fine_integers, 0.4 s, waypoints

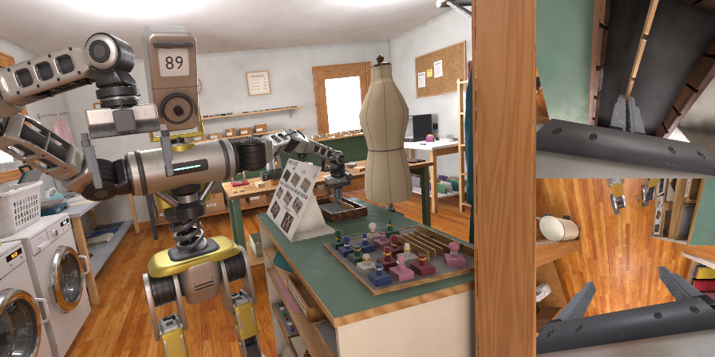R 378 -142 385, 0 0 -100, 0 100 0, 110. L -192 728 49, -12 3 -99, -21 -98 0, 3. Base. Camera 991 -156 447, -90 41 -17, 43 90 -12
37777,-14167,38543,2,-31412,-14,11000,-19182,72768,4933,-31012,3298,1869,326,0,0,0

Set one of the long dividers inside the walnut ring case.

37776,-14146,38542,2,-31412,-7,11000,-19282,72806,3900,-31019,3307,1874,0,0,1,1
